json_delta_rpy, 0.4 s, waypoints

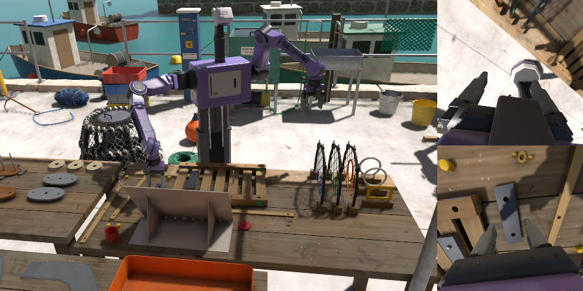R 479 -497 65, 0 0 -100, -37 -93 0, 60. L 490 351 347, 0 0 -100, 0 -100 0, 94. Base. Camera 1963 -664 1033, -84 28 -46, 33 94 -2

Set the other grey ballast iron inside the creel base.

{"right": {"position": {"x": 1.0, "y": -0.4, "z": -20.5}, "rotation": {"roll": 0.0, "pitch": -0.1, "yaw": 0.0}, "grip": 0.67}, "left": {"position": {"x": 0.0, "y": -0.3, "z": 0.1}}}
